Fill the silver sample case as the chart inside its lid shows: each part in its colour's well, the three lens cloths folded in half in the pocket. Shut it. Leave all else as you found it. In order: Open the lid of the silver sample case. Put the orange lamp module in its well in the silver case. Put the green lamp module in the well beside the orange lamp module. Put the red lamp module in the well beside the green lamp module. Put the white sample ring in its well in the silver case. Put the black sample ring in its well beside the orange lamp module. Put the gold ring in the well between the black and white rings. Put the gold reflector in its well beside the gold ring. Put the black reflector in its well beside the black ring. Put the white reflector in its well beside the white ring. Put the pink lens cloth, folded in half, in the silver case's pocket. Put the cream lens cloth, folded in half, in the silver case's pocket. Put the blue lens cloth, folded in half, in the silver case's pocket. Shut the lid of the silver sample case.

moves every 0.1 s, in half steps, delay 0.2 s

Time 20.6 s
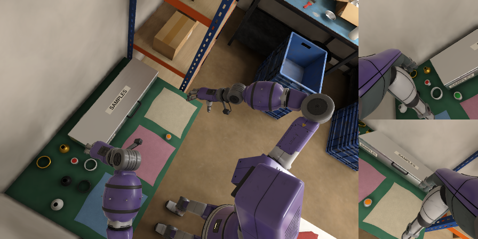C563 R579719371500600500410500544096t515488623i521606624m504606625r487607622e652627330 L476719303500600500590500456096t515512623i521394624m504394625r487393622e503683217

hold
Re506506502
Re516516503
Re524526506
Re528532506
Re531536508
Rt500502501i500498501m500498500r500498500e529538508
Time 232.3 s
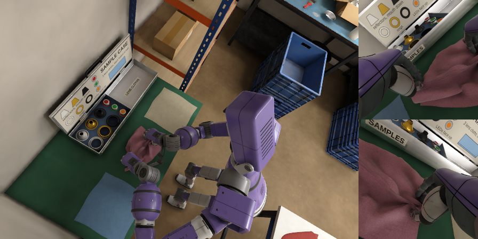C563 R528787340499600501425498566034t515526623i521578625m504573625r488574621e609768357 L504771306497600503574504433000t517451620i522438625m504447624r488444622e525713213

Rt500485502m500505501
Rt500484501m500505500
Rt500484500
Rt500484500i500499499
R504506498t500485500m499500500
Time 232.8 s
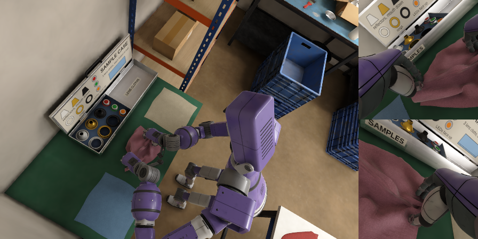C563 R528787340499600501425499566049t515518624i521581626m504582625r488581621e609768357 L504771306497600503574504433000t517451620i522438625m504447624r488444622e525713213

Rt500487500
Rm500499500
Rt500503500i500497500r500496500
Rt501516499i500493500m501497500
Rt501527496i500487499m500494499
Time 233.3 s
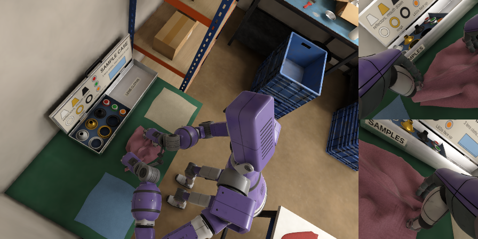C563 R528787340499600501425499566057t515509624i521580625m504583625r488581621e609768357 L504771306497600503574504433000t517451620i522438625m504447624r488444622e525713213

Rt502528495i500488498m500493499r500498500
Rt501519496m500493499r500495500
R500506500t500504500i500496500m500493500r500492500
R502504498r500492500
Rt500499501i500498500m500494500r500494500
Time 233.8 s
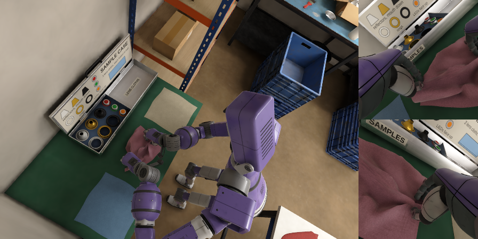C563 R528787340499600501424499566020t517536620i521566623m504576624r488574622e609768357 L504771307497600503574504433000t517451620i522438625m504447624r488444622e525713213

R502506498t500499501i500499500m500494500r500496500
R502508498t500497501r500497500
Rt499496501i500501501
Rt499495501i500502501r500498500
Rt499494502
R504506498
Rt499494502
Rm500497500r500499500
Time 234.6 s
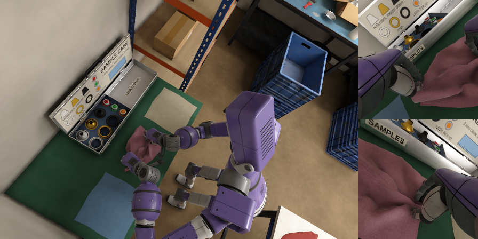C563 R528787340499600502425498566021t516533623i521565625m504572625r488564621e609768357 L504771306497600503574504433000t517451620i522438625m504447624r488444622e525713213

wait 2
Rt500498501i500498500m500496500
R504506496500500500500t501512496i500490497m500492498
Rt503527489i499482494m500488497r500499500
R504506498502500502500t504535482i499479491m500485495
R502504498502500504500i499483493m500489497r500497500
R502504500502500504500i499482493m500492498r500497500
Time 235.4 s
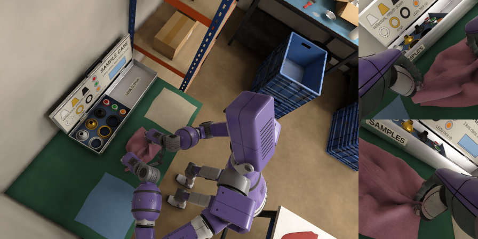C563 R528787340498600502424497565001t517543620i521557622m504562623r488563621e610768357 L504771306497600503574504433000t517451620i522438625m504447624r488444622e525713213

R500504500502500502500t504527485i499481493m501492498r500496500
R500506502504500502500i501479492m501492498r500497500
Rt506528484m501492497r500497500
R502506502t506529483i504478491m500491497r500497500
R502506502500500500500t506530483r500497500
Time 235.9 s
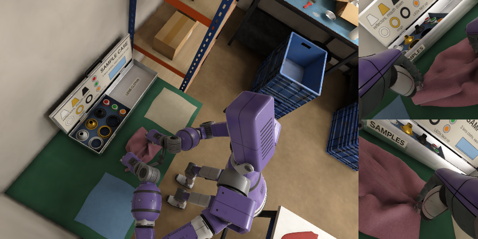C563 R528787340495600505425493565000t514543620i516557623m504559623r488558622e610768357 L504771306497600503574504433000t517451620i522438625m504447624r488444622e525713213

Ri503477490m501491496
Rt506531482m501490496r500498500
Ri501476490
Rt504531482
R500506500i497475488m500489495r500499500
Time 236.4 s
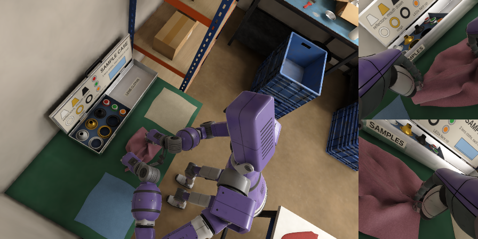C563 R528787340494600505425492565000t517544621i522558625m504558624r488554622e611768357 L504771306497600503574504433000t517451620i522438625m504447624r488444622e525713213

Rt504532481r500498500
Ri498474488m501488495
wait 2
R502502502t504533480r500499500 L500498500500500502500
R502498502502498498500 L500496500
R500490504502498500500i498474487 L498492500502496502500
R498480506502496502500t504534480i498473487 L498486502502494502500
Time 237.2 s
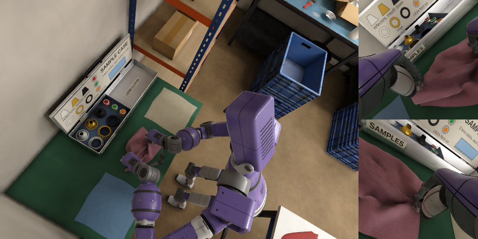C563 R528786340494600505424493565000t517544621i521557625m505557625r488552622e611768357 L504771306496600503574505433000t517451620i522438625m504447624r488444622e525713213

R498472506502496502500 L500484502502494502500
R498470506502496502500m500488494 L500482502502494504500
R498470504502496502500t504534479m500487494r500499500 L498482502502494504500
R498470504502496502500 L496484502502494504500
R498470506502494502500i497472486 L498484502502494504500
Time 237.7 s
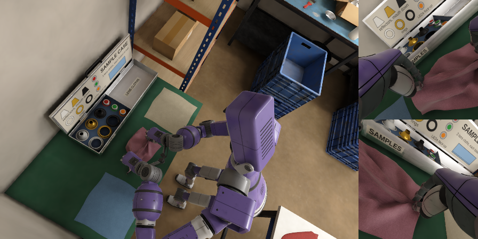C563 R528780341493600506422490562000t517544622i522558626m505558625r488552622e609767359 L504767307493600505577508437000t517451620i522438625m504447624r488444622e525712213

R498472506502494504500 L498482502502494504500
R496472506502496504500t504535478r500499500 L496482502502496504500
R494470506502496504500 L496482502502496502500
R494472506502496502500 L496484502502494502500
R495472508502496502500e487490515 L496484504502494504500
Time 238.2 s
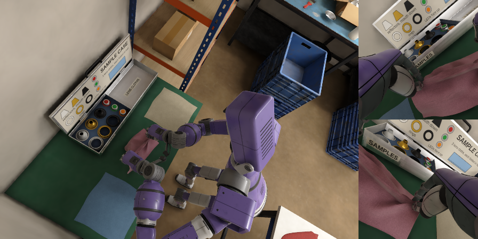C563 R527772343489599508420487558000t517544622i522557626m505557625r488550622e606766361 L503762308490599507580512441000t517451620i522438625m504447624r488444622e524712214

R494472506502494504500 L496484504502496504500
R493472509502494504500 L496484502502496502500
R493472509502496504500 L496484502502496502500
R491474509502496504500 L496484504502496504500
R491474509502496504500 L494484504502494504500
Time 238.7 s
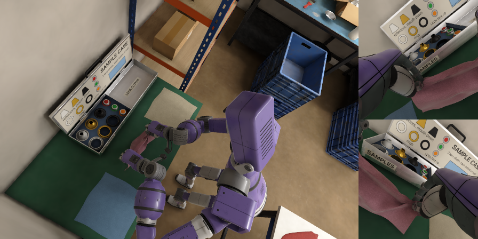C563 R525765345486599510418483554000t517544622i522557626m505557625r488550622e603763364 L502758308487599509582515446000t517451620i522438625m504447624r488444622e524711215

R491472509502496504500 L494484504
R491472509502494504500 L494484502500496502500
R491474509502494504500 L496484502500494504500
R491474509504496504500 L496484504502496504500
R491472509502496504500 L494484504502496504500
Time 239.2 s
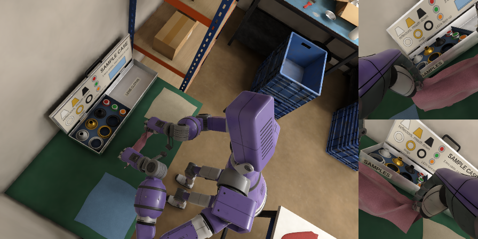C563 R523757347482598511416479550000t517544622i522557626m505557625r488550622e600761366 L500754309484598509584518449000t517451620i522438625m504447624r488444622e523710216

R493474509502496504500 L494484502502496502500
R493476509502496504500 L496486502502496502500
R492480507502496504500 L496488502500496502500
R494486504 L498492502500498502500
hold
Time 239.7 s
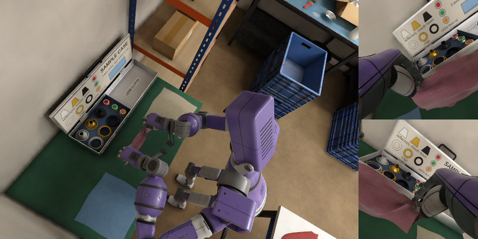C563 R520750350478597513415475546000t517544622i522557626m505557625r488550622e597758368 L499749310481598510586522453000t517451620i522438625m504447624r488444622e522709218

hold
L500500500
hold
hold
hold
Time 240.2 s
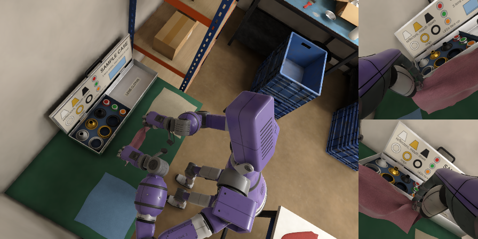C563 R520749350478597513415474546000t517544622i522557626m505557625r488550622e597758368 L499749310480598510586522454000t517451620i522438625m504447624r488444622e522709218

R505500508e507498514 L505500508
R509500517 L509500517e491496519
R516500531 L516502531
R523502543 L521502541
R527502548 L525502546
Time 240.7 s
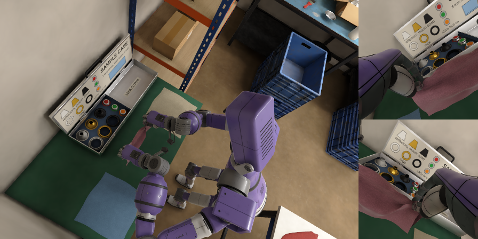C563 R521749353477597513415474546000t517544622i522557626m505557625r488550622e599757372 L500749313480598510586522454000t517451620i522438625m504447624r488444622e520709222

R527502550500502502500 L528500552
R528500552 L528500554500502500500
R528502554 L530502554
R528502552 L530502552
R530502552502502500500 L528500552
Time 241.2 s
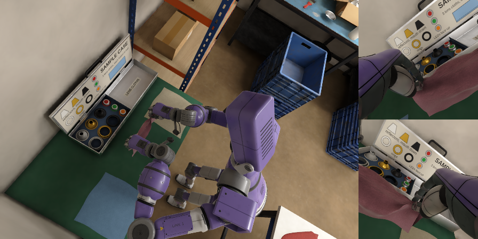C563 R528749366477596513416473546000t517544622i522557626m505557625r488550622e611758379 L507749326481598510585522453000t517451620i522438625m504447624r488444622e516712238

R530502552 L528500552
R528502554e548488533 L530500552500502500500
R528500552 L528502552
R528500552 L528502552
R528502552500502500500 L530502552e504490560
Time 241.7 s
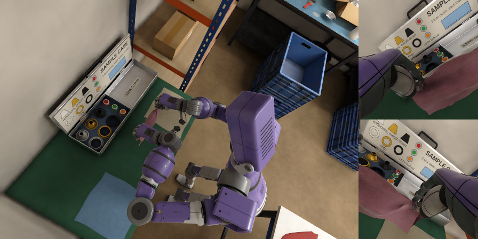C563 R536750380477596514416473547000t517544622i522557626m505557625r488550622e624756387 L514749340481598510585522452000t517451620i522438625m504447624r488444622e516713255

R530502552 L530502552502502500500e504476560
R530502552 L527500550e508480556
R527502550 L527500550e512480557
R528500552502502500500 L528500552e514474559
R528502552 L528502552500502500500e516484557
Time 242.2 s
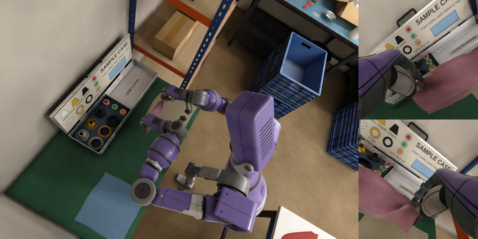C563 R543750394477596514416473548000t517544622i522557626m505557625r488550622e637752392 L522750354481598511585522452000t517451620i522438625m504447624r488444622e517709271

R528502552 L528502552
R528502552 L528502552
R528500552500502502500 L527500550
R528502552 L530500552e526490552
R527502550 L527500550500502500500e527488550
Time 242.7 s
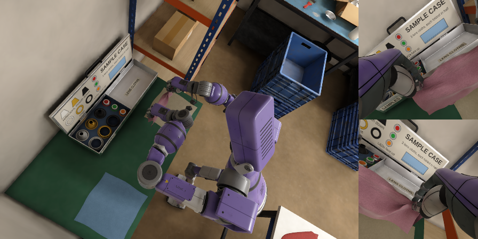C563 R551751408477596515417473548000t517544622i522557626m505557625r488550622e649748395 L529750369481598511584522451000t517451620i522438625m504447624r488444622e523707286

R525502544 L523500545
R518500535502502500500 L518502535
R512500523 L513502521
R507500512 L507500510
hold
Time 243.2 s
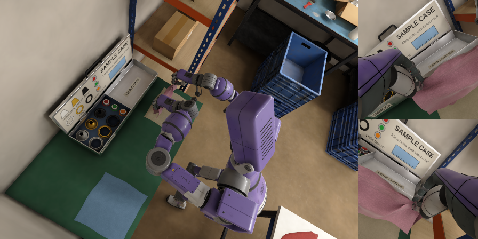C563 R557751420477596516417472549000t517544622i522557626m505557625r488550622e656745395 L536751380481598511584522450000t517451620i522438625m504447624r488444622e529705296

hold
L500500500
B501500500
B509500500
B524500500
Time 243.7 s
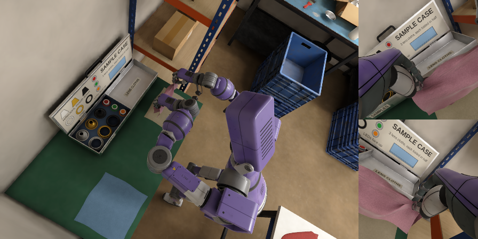C563 R558751421477596516418472549000t517544622i522557626m505557625r488550622e656745395 L536750381481598511584522450000t517451620i522438625m504447624r488444622e529705297

R494502502 B540500500
B550500500
B552500500
B547500500
B535500500
